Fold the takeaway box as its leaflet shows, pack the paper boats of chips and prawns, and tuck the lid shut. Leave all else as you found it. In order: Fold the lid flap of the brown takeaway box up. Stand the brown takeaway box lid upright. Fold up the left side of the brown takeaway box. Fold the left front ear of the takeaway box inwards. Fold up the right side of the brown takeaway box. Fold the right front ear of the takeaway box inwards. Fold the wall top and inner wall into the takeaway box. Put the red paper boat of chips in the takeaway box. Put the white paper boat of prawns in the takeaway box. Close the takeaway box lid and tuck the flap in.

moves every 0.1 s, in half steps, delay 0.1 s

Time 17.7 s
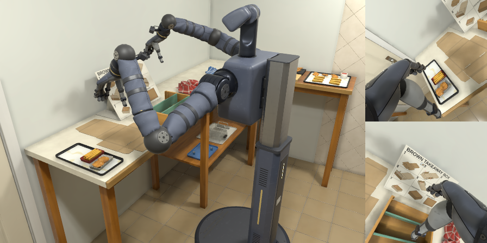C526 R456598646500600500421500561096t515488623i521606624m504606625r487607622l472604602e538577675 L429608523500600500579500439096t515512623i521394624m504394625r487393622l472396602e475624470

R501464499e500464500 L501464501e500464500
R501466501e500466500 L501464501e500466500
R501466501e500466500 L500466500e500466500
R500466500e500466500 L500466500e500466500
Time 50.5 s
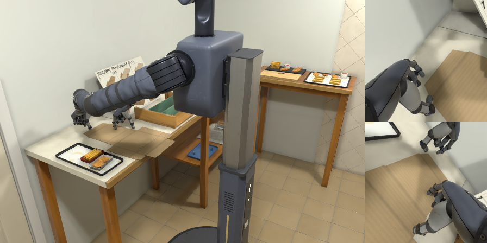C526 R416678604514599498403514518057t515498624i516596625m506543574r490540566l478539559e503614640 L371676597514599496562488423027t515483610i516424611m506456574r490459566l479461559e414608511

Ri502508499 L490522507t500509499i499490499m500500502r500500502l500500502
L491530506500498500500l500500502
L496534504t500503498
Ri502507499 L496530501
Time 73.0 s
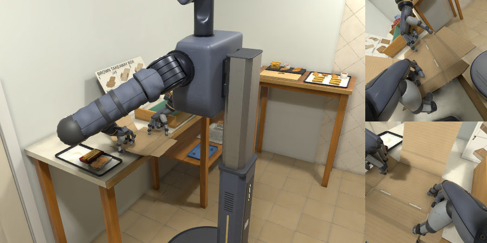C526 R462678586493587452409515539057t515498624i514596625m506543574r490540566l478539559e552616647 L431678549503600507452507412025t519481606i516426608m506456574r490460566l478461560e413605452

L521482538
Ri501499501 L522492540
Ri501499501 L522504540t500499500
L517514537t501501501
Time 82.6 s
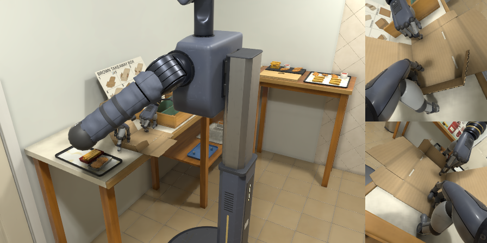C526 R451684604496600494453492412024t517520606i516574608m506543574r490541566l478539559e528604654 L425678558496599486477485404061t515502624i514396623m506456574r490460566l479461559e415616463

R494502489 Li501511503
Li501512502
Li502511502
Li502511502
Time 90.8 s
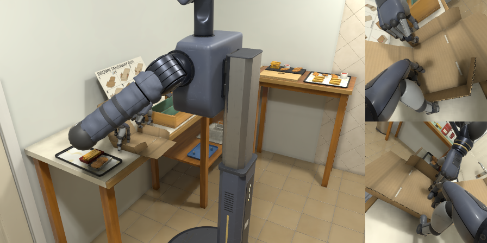C526 R447672591492599491446489417026t516518607i516574608m506543574r490541566l478539559e522599655 L425678558496599486477486404058t515502624i515401625m506456574r490460566l479461559e416616464

R579502484484538513500 Li502508501
R561500482487532513500e598526488 Li501508501
R545504486490528510500e595536480
R543506489491528508500 Li502509502
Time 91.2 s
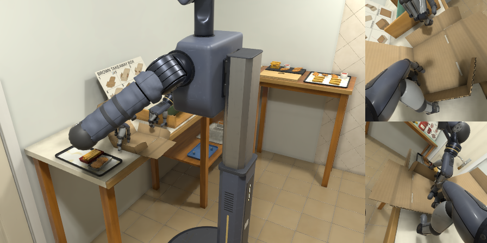C526 R463672587480597485427475436025t516519607i516574608m506543574r490541566l478539559e545601656 L425678558496599486477486404058t515502624i515402625m506456574r490460566l479461559e416616464

R534506489491528511500
R521510485491528514500e577546456
R512514483490530515500e571554444 Li501510502
R506512480491528514500e566558436
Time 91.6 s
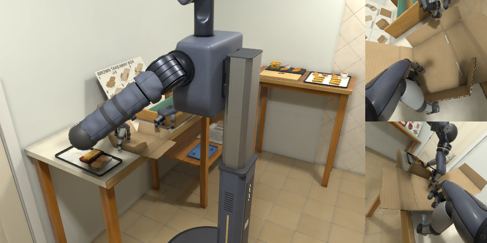C526 R469673585468593483418464455025t516519607i516574608m506543574r490541566l478539559e564609648 L425678558496599486477486404058t515502624i515402625m506456574r490460566l479461559e416616464

R496510473497518508500e540556441 Li501511502
R485506464499510504500 Lt500500501
R474502462
R466502466 Li502511502
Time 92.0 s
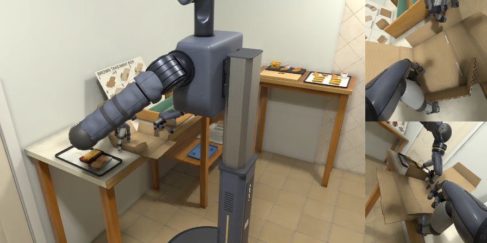C526 R467675578461591484416458466025t516519607i516574608m506543574r490541566l478539559e572621636 L425678558496599486477486404059t515503625i515403625m506456574r490460566l479461559e416617464

R459502473 Lt500497501i501508502
R456502481t501501499 Lt500488501i501514502m500500498r500500498l500500499
R453500495 Lt501478501i501523502m500500497r500500497l500500497
R455500505 Lt501468498i502535499m500500497r500500497
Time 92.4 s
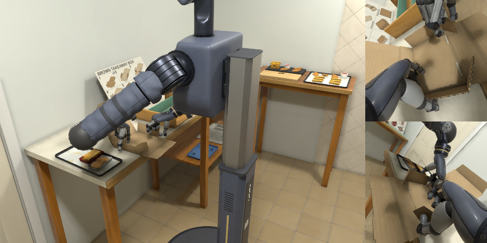C526 R458675573461591484416458466024t517519606i516574608m506543574r490541566l478539559e565629633 L425678558496599487477486404052t515496626i514403626m506456573r490460565l479461558e416616464

R459500515 Lt501478498i502531499m500500497r500500497l501499498
R467500518 Lt500488497i502522496m500500497r500500497l501499498
R476498518 Lt501482495i502518495m500500497r500500497l501499498
R491498511 Lt501489497i501509498m500500497r500500497l500500498
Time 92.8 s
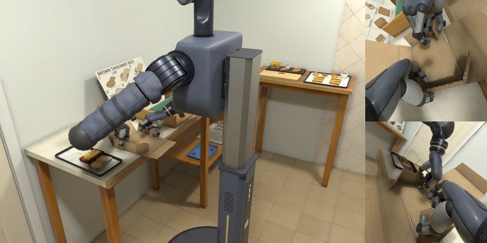C526 R450675576461591484416458466024t517520606i516574608m506543574r490541566l478539559e557630635 L425679557496599485477484404012t515473624i516436624m507456569r490460561l479460555e416617464

R516492490 Lt500497499i499501500m500500497r500499497l500500498
R537482475t499500501 Lt499514503i498482504m500500497l500500498
R544472479501498499500 Lt499519504i498481505m500499498l500499499
R547466496501494496500 Lt499529502i498467503m500500503r500500503l500500502
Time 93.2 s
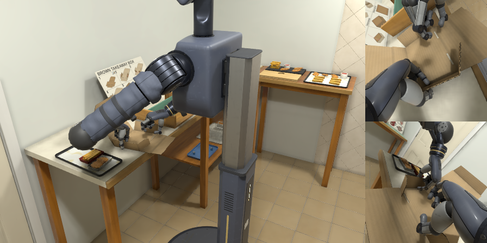C526 R455672574461591484416458466024t517520606i516574608m506543574r490541566l478539559e559630634 L425679557496599484477483404009t515472624i516439624m507456565r490459558l479459553e416617464

R556472515502486490500 Lt500507500i499484501m500501510r500501508l501502507
R566482528503478483500 Lt500506499i499477499m500502508
R572486536503472480500 Lt500510499i499470497m500500505l500501504
R572488536503472480500 Lt500516500i499462497
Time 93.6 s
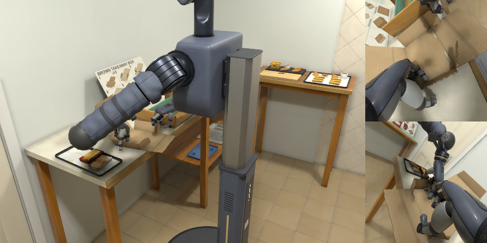C526 R469666577471594482418466454024t516520607i516574608m506543574r490541566l478539559e563616644 L425679557496599484477484404031t515488625i516426624m507457573r490460565l479461559e415616464

R560490530502476482500 Li499463495
R542492523500482486500 Li500469493
R518496513 Li501482494
Li502494498
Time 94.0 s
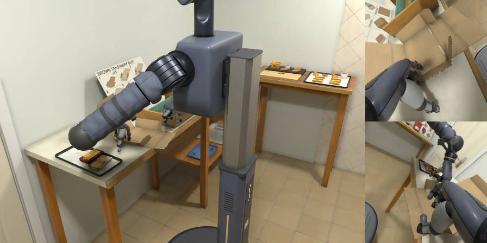C526 R481664583485597480422476442024t516520607i516574608m506543574r490541566l478539559e564596654 L425679557496599485477484404066t515503625i514388620m507457574r490460566l479461559e415616464

Li501502501m499500501
Li501507503
Li501511505
Li501514506
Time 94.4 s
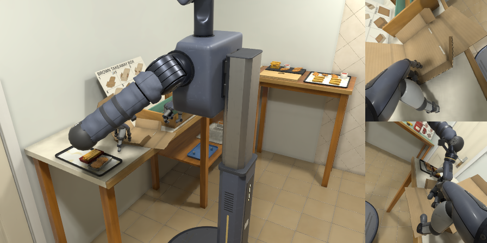C526 R481664583485597480422476442024t516520607i516574608m506543574r490541566l478539559e564596654 L425679558496599485477484404066t515503625i515386619m506457575r490460566l479461559e416617464

Rt500499502i499502503 Li501517506
Rt501493510i498509512 Li501519505
Rt503483516i498521516 Li501519504
Rt500474513i500526510 Li501518504
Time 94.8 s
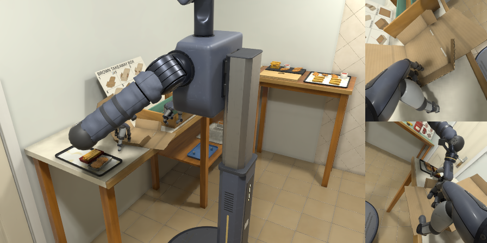C526 R481664583485597480422476442032t517515614i514582618m506543574r490541566l478539559e564596654 L425678558496599486477485404061t515503625i515396623m506457575r490460566l479461559e415617464

R499500501t498476506i501516504 Li501516503
Rt498487500i501509499 Li502515502
Rt498495499
Li501514502
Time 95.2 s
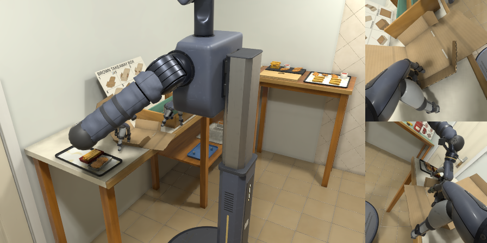C526 R481664583485597480423476442069t516489624i515604624m506543574r490541566l478539559e564595654 L425678559496599486477486404058t515503625i515404625m506457575r490460566l479461559e415617464

hold
R493500504501498499500t500508501i500490502 L499512493
R471494528509490494500t500505501i500488503 L500502497i501509501
R446488553517482492500t500518504i501475503m500500498r500500498l501500499 L500492503
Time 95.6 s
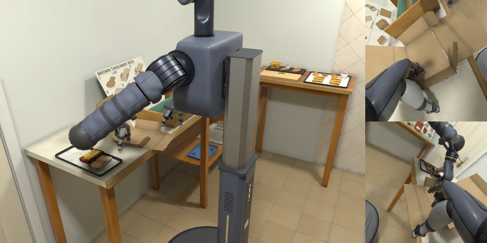C526 R480664584486597481423478440064t515493624i515600625m506543574r490541566l478539559e564595654 L425678558496599486477485404056t515503625i515407626m506457575r490460566l479461559e415617464

R429484567520476489500t500504501i500497501m500500501r500499500l501500500 L501488510494496500500i501504500
R423482576521472488500t500515501i500489500m500500499r500500498l500500499 L503488517497494500500i499494499
R417488573523472486500t500494498i500510498m500500501r500500501l500500501e405496512 L503492517499492501500i499491499
R410502560526476483500t500499500i500501500r500500501e385506503 L503494517500490500500i499492499
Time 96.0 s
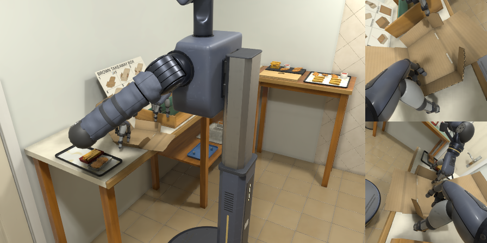C526 R465661600497600495435494424044t515506626i515585627m506543573r490540565l479539558e550594658 L425676561496599483480483404054t515503625i516411626m506457575r490460566l479461559e415617467

R410518543526482483500t500493499i500510499 L504498516500488500500i500495499
R419538526523490486500t500497499 L503500514500488500500i500498500
R443552514517494489500 L503498514500490500500
R473562507t500499499 L503498517500490500500
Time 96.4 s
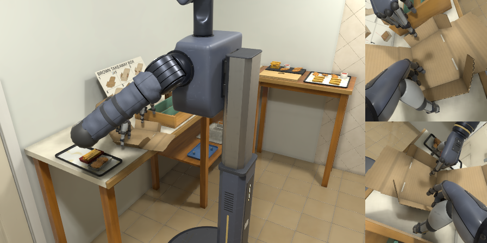C526 R447667609508599512445515418056t515498625i515595626m506543574r490540566l479539560e526597656 L426675564498598483488483402057t515503625i515404625m506457575r490460566l479461559e415618470

R494556503503500500500 L503502514500492500500
R501536501 L504508510
R500522500 L503514503500498500500
R499518499 L500518500
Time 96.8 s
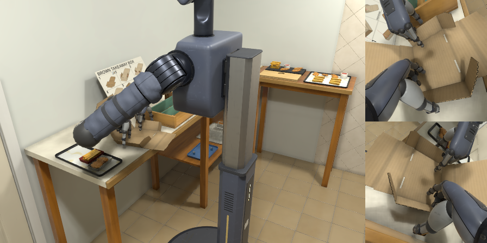C526 R445677610510598514446517418057t515498624i515596626m506543574r490540566l479539560e521602653 L427676567499598483493483402057t515503625i515404626m506457575r490460566l479461559e416619472

R502512490501502501500 L497514494501502501500
R506510480500508500500 L493510484500506500500
R509510472501510499500 L489508477497510500500
R507508468501510499500i501505499 L488508476497512500500
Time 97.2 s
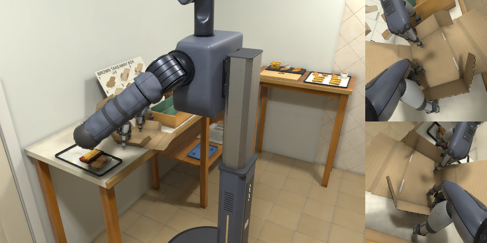C526 R445678608509599514442516420055t515498624i514592626m506543574r490540566l479539560e521603653 L426678565498599484490484402060t515503625i515400625m506457575r490460566l479461559e416620471

R507508465500510497500 L488506473497512500500i500505501
R509508466500512497500i502506499 L488506473497510500500i500506501e492484483
R509508466503512497500i502506499 L489506474497510500500i500507501
R510508468503510497500i503505499e490504496 L489506474496512501500i500507501
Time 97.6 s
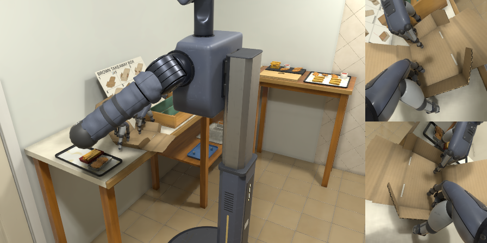C526 R446678601510599513436516425056t515498624i514595625m506543574r490540566l479539560e521604652 L424678561497599485482484403059t515503625i515401625m506457575r490460566l479461559e415617467

R510508468500510497500i503505499 L488506473496512501500i500507501
R509508466500510497500i503504500 L488506473497512500500
R509500472501508496500 L490508479497508500500i500507501
R507488485 L495508486i501506501
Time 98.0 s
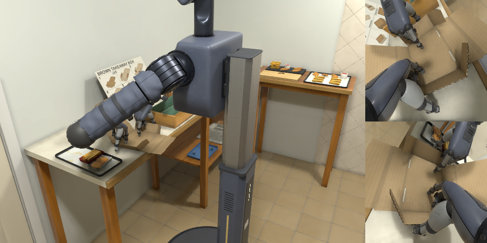C526 R448678594511599512430516431058t515498624i515598625m506543574r490540566l479539560e520606652 L422678556495599485474484405058t515503625i514403625m506457575r490460566l479461559e414615463

R507464493501500499500i501499500 L497510491496502501500
R511438494i499497500 L499510496i501506501
R527434490497502503500i498497500
R543444486496502507500 L499512496i501506502
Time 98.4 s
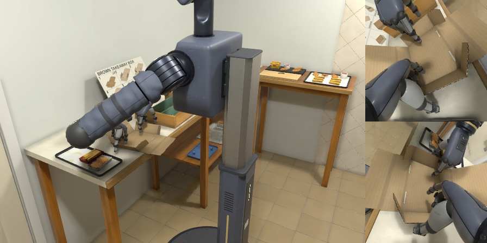C526 R450668592511599512429517431058t515498624i516597625m506543574r490540566l479539560e521603653 L422678556495599486473485405058t515503625i514404625m506457575r490460566l479461559e414614462

R565462478491502514500
R591482470484504521500 L500512494494500500500
R609494466481504527500 Li501505501
R615498463480504528500
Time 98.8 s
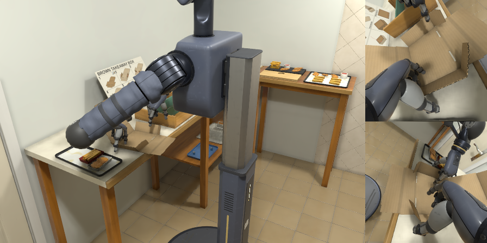C526 R467661586498600504426501432057t515498624i515597625m506543574r490540566l479539560e537600656 L422678556495599486473485405057t515503625i515405626m506457575r490460566l479461559e414614462

R588498470484504521500
R538498485
R504500496499500501500 Li502504500
hold
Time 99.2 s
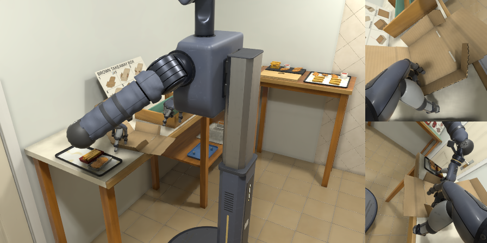C526 R481661581486599495426486435057t515498624i515597625m506543574r490540566l479539560e559597655 L422678556495599486473485405057t515503625i514405626m506457575r490460566l479461559e414614462

hold
R534540506504486516500t500506500i500493500
R565576509508474528500 Li501504501
R565586509512470533500t500506500i500493500
